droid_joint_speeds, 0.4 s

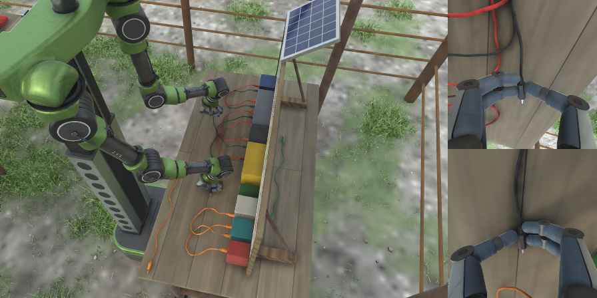R joints -31 16 51 13 -103 20, 400 -3 839, 3 1 -100, 99 17 3, 9, tips 0 -16 127, 12 8 131, -12 12 131. L joints 35 -4 85 -17 -110 -26, 318 425 883, 11 6 -99, -98 -16 -12, 6, tips 0 11 127, 12 -12 130, -12 -12 131. Torso joints 838. Base. Camera 591 -689 2248, -10 55 -83, 98 19 0

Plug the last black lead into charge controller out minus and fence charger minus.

[0.00, 0.00, 0.01, 0.00, 0.00, 0.00, 1.00, 0.000, 0.025, -0.016, 0.000, -0.014, -0.010, 0.000, -0.016, -0.011, 0.00, 0.00, 0.00, 0.00, 0.00, 0.00, 1.00, 0.000, 0.000, 0.000, 0.000, 0.000, 0.000, 0.000, 0.000, 0.000, 0.000, 0.000, 0.000, 0.000]
